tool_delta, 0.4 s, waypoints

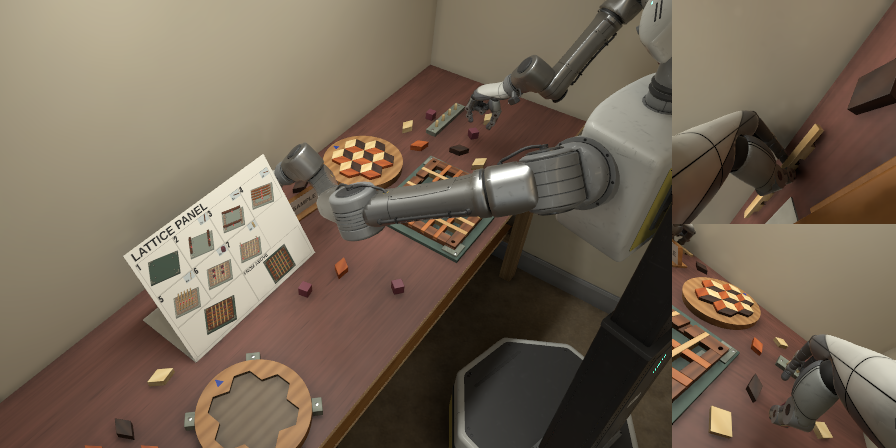R 409 1042 1440, -4 100 3, -79 -5 61, 25, tips 14 22 134, 17 79 135, 7 47 80, -11 43 71. L -236 1146 1190, -29 91 -29, 77 5 -63, 0, tips 17 -40 134, 17 -61 135, 7 -47 77, -11 -43 69. Base. Camera 1966, -1 71 70, 100 2 0

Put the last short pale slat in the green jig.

R500500500t500500500m500500499r500500500 L511500446t505458477i509541473m500500496r500499495 B500500500
